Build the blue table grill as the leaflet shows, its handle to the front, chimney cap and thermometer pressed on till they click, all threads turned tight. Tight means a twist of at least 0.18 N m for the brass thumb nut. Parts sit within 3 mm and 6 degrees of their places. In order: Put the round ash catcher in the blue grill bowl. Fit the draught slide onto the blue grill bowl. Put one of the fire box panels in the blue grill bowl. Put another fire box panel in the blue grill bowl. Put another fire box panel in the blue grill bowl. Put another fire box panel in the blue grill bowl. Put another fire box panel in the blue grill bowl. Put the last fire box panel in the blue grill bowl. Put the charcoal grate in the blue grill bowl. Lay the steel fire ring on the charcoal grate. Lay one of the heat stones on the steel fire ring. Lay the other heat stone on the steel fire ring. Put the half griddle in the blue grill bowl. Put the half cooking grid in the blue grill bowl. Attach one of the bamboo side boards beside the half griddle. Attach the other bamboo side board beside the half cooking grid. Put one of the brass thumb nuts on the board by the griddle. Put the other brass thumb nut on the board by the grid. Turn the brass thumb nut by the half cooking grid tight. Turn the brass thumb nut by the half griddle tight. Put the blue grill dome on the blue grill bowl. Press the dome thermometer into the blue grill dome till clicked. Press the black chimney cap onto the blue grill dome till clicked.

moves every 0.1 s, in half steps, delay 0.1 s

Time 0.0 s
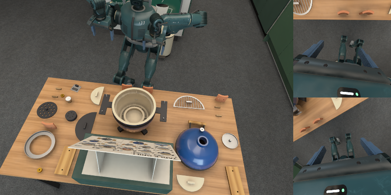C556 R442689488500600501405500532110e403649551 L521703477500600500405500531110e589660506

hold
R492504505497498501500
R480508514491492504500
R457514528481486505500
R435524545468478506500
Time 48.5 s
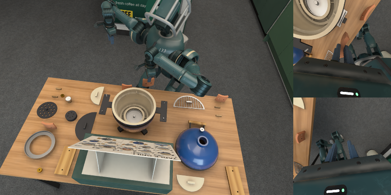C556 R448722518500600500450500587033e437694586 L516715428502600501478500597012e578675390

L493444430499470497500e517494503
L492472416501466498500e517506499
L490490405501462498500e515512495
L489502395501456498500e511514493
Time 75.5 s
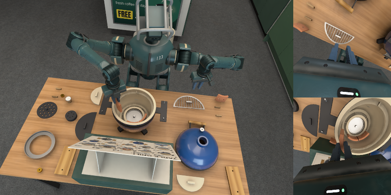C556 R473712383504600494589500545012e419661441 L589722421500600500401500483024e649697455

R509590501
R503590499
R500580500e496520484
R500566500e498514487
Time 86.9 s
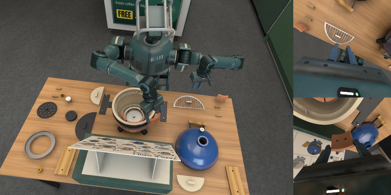C556 R522710362524594475574499568074e449670419 L589722421500600500401500483024e649697455

R479494546503434499500
R478498548503434499500
R477500547500434500500
R477500547500434500500
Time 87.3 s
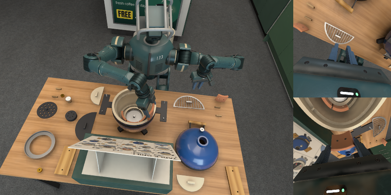C556 R517709374534594494525497597074e437676419 L589722421500600500401500483024e649697455

R476504548502432501500
R474508547502432501500
R473514549500430500500e485518498
R473516549500432500500
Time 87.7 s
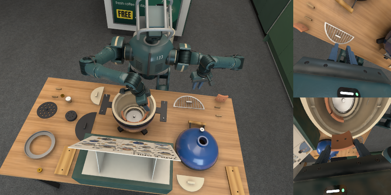C556 R512710383533594510479497598074e434680418 L589722421500600500401500483024e649697455

R470518550502432501500
R470518550501430503500
R469518547501430503500
R470518545501430503500e496504500
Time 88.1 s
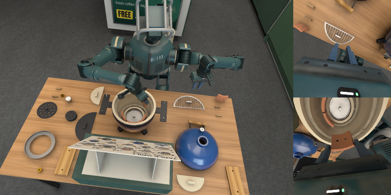C556 R505714395521594527428496569074e431686417 L589722421500600500401500483024e649697455

R470520545502430501500e493488508
R470522542502434501500e491482511
R475534534500446500500e491496506
R483550525499460502500e491502504
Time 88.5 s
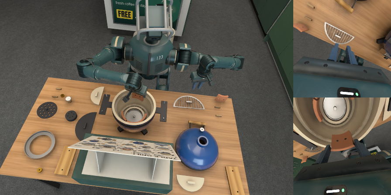C556 R499719404506594534405495529074e430684418 L589722421500600500401500483024e649697455

R490568513499478502500e493508500
R497578505500490500500e491522495
R499578502e494532491
R500566500e495530492
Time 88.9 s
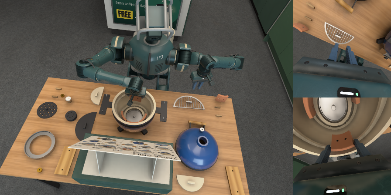C556 R496733408498594534401495509074e428686418 L589722421500600500401500483024e649697455

R500546500e496522495
R500526500e499512497
hold
hold
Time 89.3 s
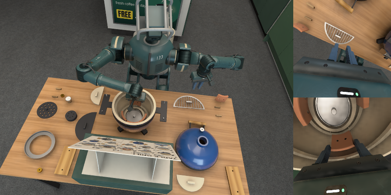C556 R496744408498594535401495509074e427691417 L589722421500600500401500483024e649697455

R501498498
hold
hold
hold
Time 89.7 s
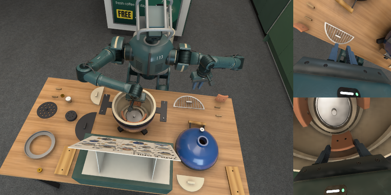C556 R496744408498594534401495509074e427691417 L589722421500600500401500483024e649697455

R500502500
R502504501502502501500
R502508501
R502508501
R502508501
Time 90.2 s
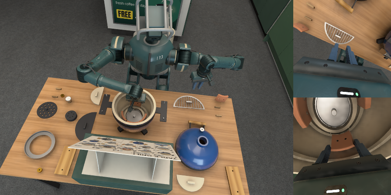C556 R497746408498594535401494510074e428692416 L589722421500600500401500483024e649697455

R502508501
R500510500
R500510500
R501508498
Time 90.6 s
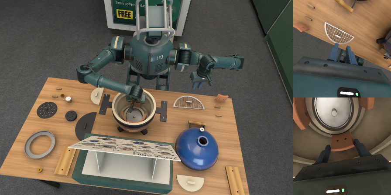C556 R497748408498594535401494510074e428693416 L589722421500600500401500483024e649697455

R500508496500502500500
R499508495
R499506497
R501506498
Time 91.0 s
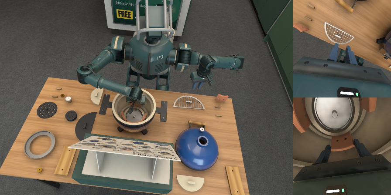C556 R497750407499593536401494511074e428694416 L589722421500600500401500483024e649697455

hold
R503502499
R503502499
R503504499
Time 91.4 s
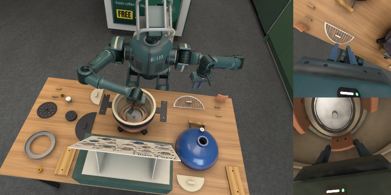C556 R497751407498593536401494511074e428695415 L589722421500600500401500483024e649697455

R500504500499500497500
R500506500499500495500
R498506499499500495500
R498508499
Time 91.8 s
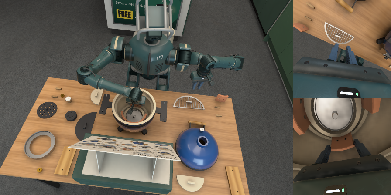C556 R497752407500594535401496511074e427696416 L589722421500600500401500483024e649697455

R498508499500500496500
R499508502500500496500
R499506502499500497500
R497504501499500497500
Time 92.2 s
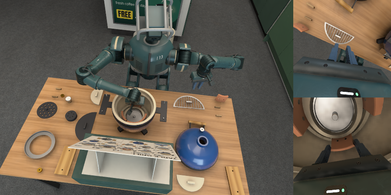C556 R497754408503594535401499511074e426697416 L589722421500600500401500483024e649697455

R498504499
hold
hold
R500500500
hold
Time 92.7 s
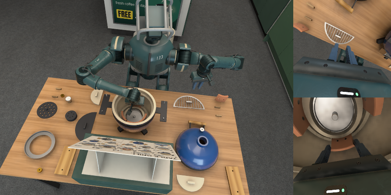C556 R496753408503594535401499511074e425698416 L589722421500600500401500483024e649697455

hold
hold
R500500500500500500511
hold
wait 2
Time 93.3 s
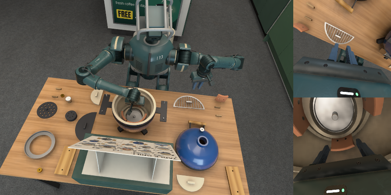C556 R496753408503594535401499511085e425697416 L589722421500600500401500483024e649697455

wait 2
R500496500
R500488500
R500472500
R497456501
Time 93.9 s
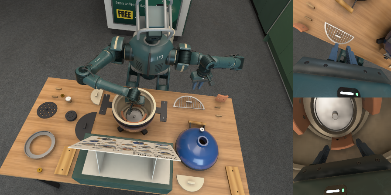C556 R496750408503594535401500511085e425696417 L589722421500600500401500483024e649697455

R499438502
R497424501
R490418505497500501500e495456516
R477416512496502500500e483454525
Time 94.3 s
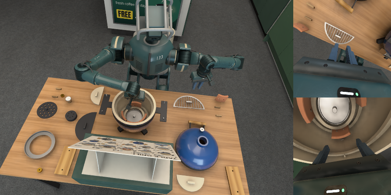C556 R496737408504594535401500511085e425691418 L589722421500600500401500483024e649697455

R453434523493506500500
R429454532489508503500
R411476540486510503500
R400490545484512504500e410504583
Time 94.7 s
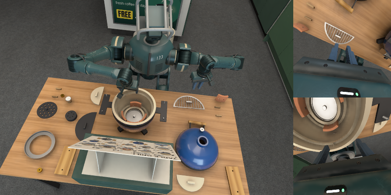C556 R484724413504596528401500516085e416684426 L589722421500600500401500483024e649697455

R394498548482512503500e411512598
R394500548484512504500e416524604
R394498548482512506500e425534609
R397498547482512506500e437542612
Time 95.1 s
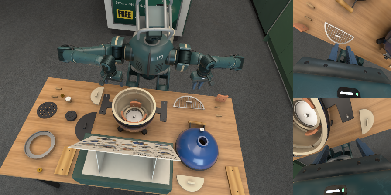C556 R461723424504599514403500525085e396687447 L589722421500600500401500483024e649697455

R400498545484512507500e450546610
R412498538487510506500e464546598
R434498528491508504500e480538572
R459500517495504504500e489522545
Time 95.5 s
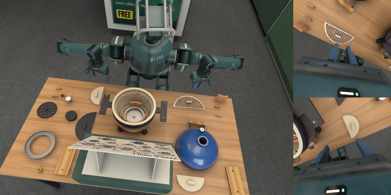C556 R441722433501600502406501533085e385697471 L589722421500600500401500483024e649697455

R480500506498502503500
R495500501
hold
hold
B499499502
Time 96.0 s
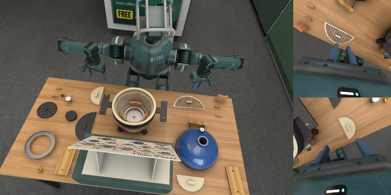C556 R437722435500600500406500534085e384700477 L589722421500600500401500483024e649697455

B497494507
B494488514
B491481522
B489475529
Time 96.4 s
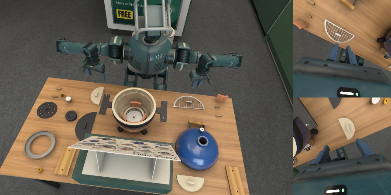C556 R435722434500600500405500531085e382700475 L588722425500600500402500480024e647697459

B487472534
B486468538
B485466540
B484465541
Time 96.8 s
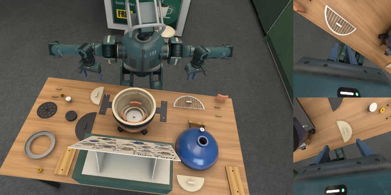C556 R429722432500600500402500521085e373700468 L582722440500600500405500469024e638697478

B484466540
B485467539
B487470536
B489474531
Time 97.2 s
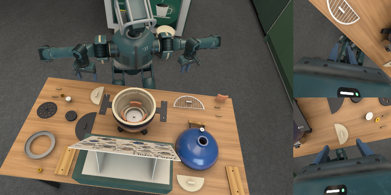C556 R422722430500600500400500509085e362700458 L573722456500600500409500458024e624697501

B490480525
B493485518
B496491510
hold
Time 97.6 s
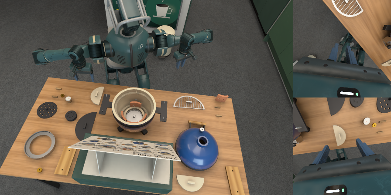C556 R419722428500600500400500502085e356700450 L567722465501600500412500452024e613697515

hold
L515504495500496500508 B500500500
L532510489500490500500
L555518482500482500500
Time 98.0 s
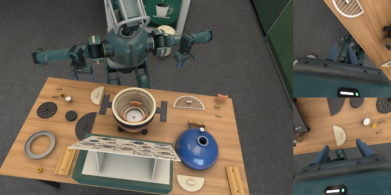C556 R419722428500600500400500502085e355700450 L569722464501600500414500450032e613698516

L578524475500476500500
L597528467500470500500
L605530465500468500500
L608532465498468499500
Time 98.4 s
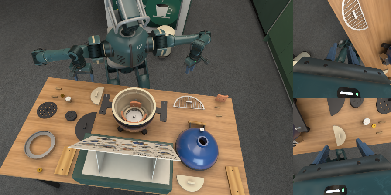C556 R419722428500600500400500502085e355700450 L587728458500600500425500434032e613704520

L608532465498468499500
L608532465498466499500
L609534463498466499500
L607532462498466499500
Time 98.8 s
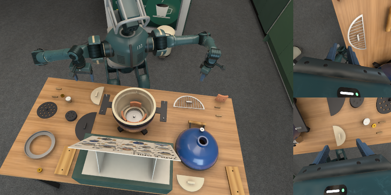C556 R419722428500600500400500502085e355700450 L613736450499600500447500415032e613706520

L607530462499468497500
L609532463499468497500e501478459
L604532463498468499500e500474453
L599528464498468499500
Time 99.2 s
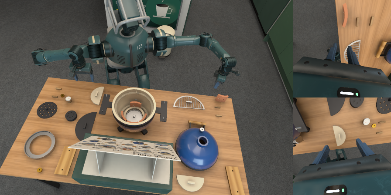C556 R419722428500600500400500502085e355700450 L634743443499600501466500406032e613704514

L589526469498472499500
L566518476498480499500
L540510484499488497500
L518504490499494497500
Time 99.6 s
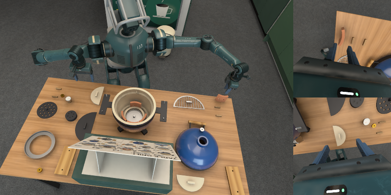C556 R419722428500600500400500502085e355700450 L651748438499600501484500401032e613700503

hold
L501500498
hold
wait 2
L497510501500502500500
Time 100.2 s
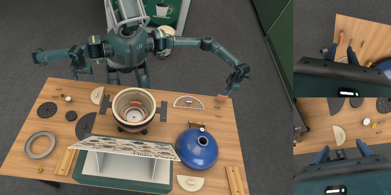C556 R419722428500600500400500502085e355700450 L652748437500600500486500401032e612699500

L496522500
L496538500500504500500
L496548502
L496550502499504502500
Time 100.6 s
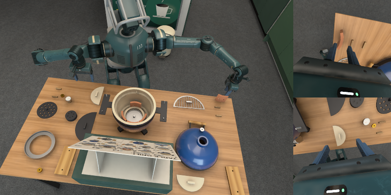C556 R419722428500600500400500502085e355700450 L651753437500600500484500401032e613701501

L498546499
L499534497
L500520500
hold
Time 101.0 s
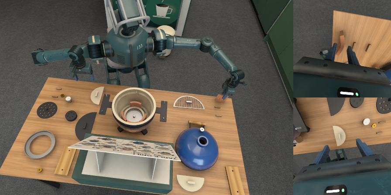C556 R419722428500600500400500502085e355700450 L651763437499600500482500402032e613704502

L500502500
L500500500500500500468
L500500500
hold
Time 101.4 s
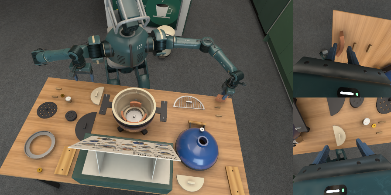C556 R419722428500600500400500502085e355700450 L651764437499600500482500402027e613704502

hold
hold
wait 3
L500494500
L500488500
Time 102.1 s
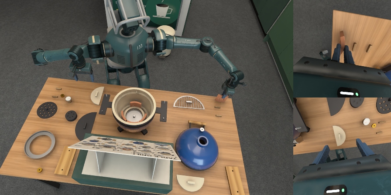C556 R419722428500600500400500502085e355700450 L651764437499600500482500402012e613704502

L497476498500498500500
L489466498500496500500
L470456491500486500500
L447452487500476500500e499484513
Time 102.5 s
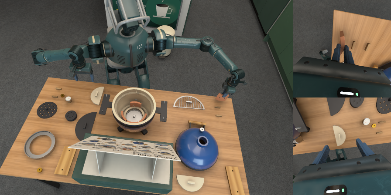C556 R419722428500600500400500502085e355700450 L650759437500600500484500401012e613703502

L422450479499464502500e499482509
L403452474501456503500e498484503
L394450471501452503500
L389448471498450503500
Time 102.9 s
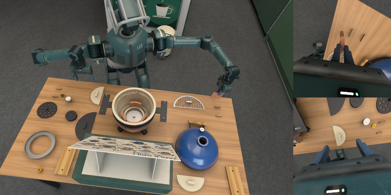C556 R419722428500600500400500502085e355700450 L634749433500600500509500400012e613700504

L389450471500450504500
L390450469500450504500
L390452469501450503500e488468465
L389450471499450502500e485462463
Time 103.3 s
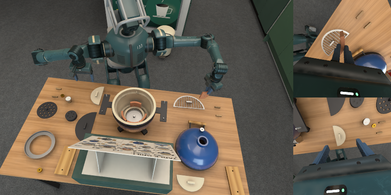C556 R419722427500600500400500502085e355700450 L607736425499600499549500413012e611693498

L389450471498450503500e479454457
L392450470498450503500
L392450470499450502500
L389450471499450502500
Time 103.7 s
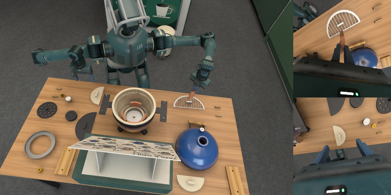C556 R419722428500600500400500502085e355700450 L583725418499600498578499438012e605683488

L392452470498450503500
L392452470498450503500e449446448
L394454471499450502500e440444448
L389458471499448502500e433448448
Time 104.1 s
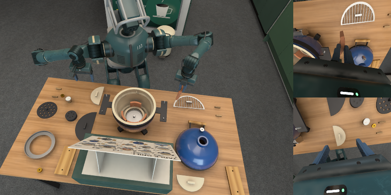C556 R419722428500600500400500502085e355700450 L562716412499600496594499466012e598675479

L390470469499448502500e429456448
L390480469499450502500e425460450
L392488470499450502500
L398496471497452501500
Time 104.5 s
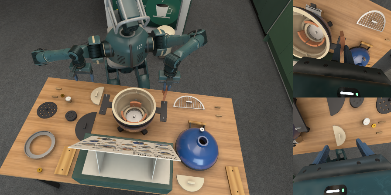C556 R419722428500600500400500502085e355700450 L538709405501600496600499504012e582665467

L412514475497458501500
L428532480499466502500
L450560486499476502500
L470582491499486502500
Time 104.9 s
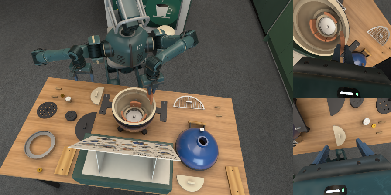C556 R419722428500600500400500502085e355700450 L516713399502600495593500538012e566662456

L486592496500494500500
L497594498500498500500e503524483
L500584500
L502572501
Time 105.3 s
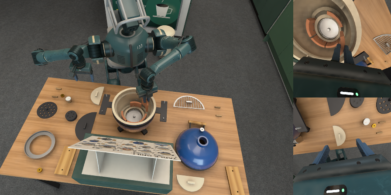C556 R419722427500600500400500502085e355700450 L514734398503600495591500542012e566668452

L503552499
L503544495
L501528494
hold
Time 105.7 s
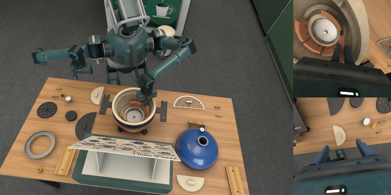C556 R419722428500600500400500502085e355700450 L514743399503600495590499543013e566670451

hold
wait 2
L500502496
L499498497
L498492496
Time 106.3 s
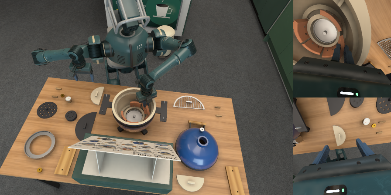C556 R419722428500600500400500502085e355700450 L514743399503600495590499543013e566670451

L497484498
L497474501
L500466500
L500464500
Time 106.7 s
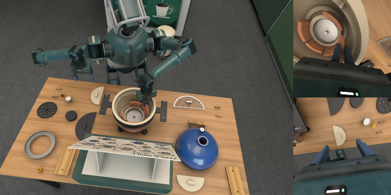C556 R419722428500600500400500502085e355700450 L513738399503600495591500542013e566669452

L500466500
L502472501
L502480501
L500488500
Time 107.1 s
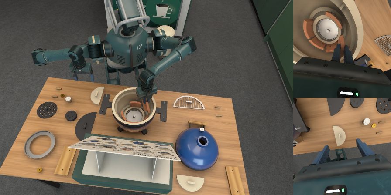C556 R419722428500600500400500502085e355700450 L514732399502600495591500542013e566667453

hold
hold
hold
L500492500
L500480500
